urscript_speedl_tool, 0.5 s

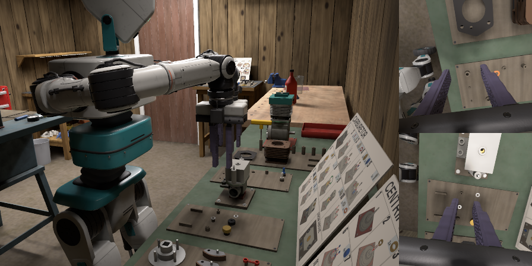R 53 328 831, 1 100 0, 93 -1 -36, 28. L 104 385 1179, 0 100 0, 93 0 -36, 58. Base. Camera 480, -1 28 96, 100 3 0

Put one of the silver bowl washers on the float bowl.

speedl(in_tool([-0.103, -0.017, 0.145, 0.00, -0.01, 0.00]), a=5) # right
rq_move(212) # right
speedl(in_tool([0.000, 0.000, 0.000, 0.00, 0.00, 0.00]), a=5) # left
rq_move(140) # left
set_base([0.000, 0.000, 0.000])
